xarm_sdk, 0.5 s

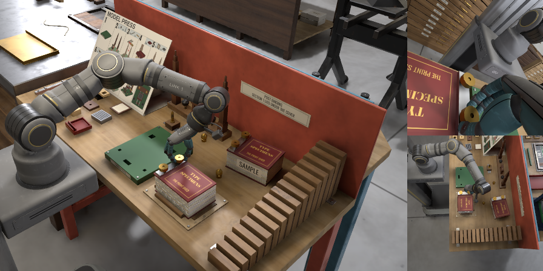R 373 -239 979, 0 0 -100, -82 57 0, 19, tips 13 23 104, 18 55 105, 3 54 105. Base. Camera -235 -949 1765, 56 57 -60, 72 -69 3
arm.set_servo_cartesian([373.2, -238.7, 978.9, 179.7, 0.0, -124.5])
arm.set_gripper_position(201)
arm.move_thumb(13.2, 22.9, 104.2)
arm.move_index(17.8, 54.7, 105.2)
arm.move_middle(3.2, 54.4, 105.4)
base.move(0.0, 0.0, 0.0)

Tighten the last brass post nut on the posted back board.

arm.set_servo_cartesian([373.4, -238.8, 978.2, 180.2, -0.1, -80.8])
arm.set_gripper_position(269)
arm.move_thumb(13.0, 20.2, 104.4)
arm.move_index(18.0, 58.4, 105.5)
arm.move_middle(3.0, 57.9, 105.6)
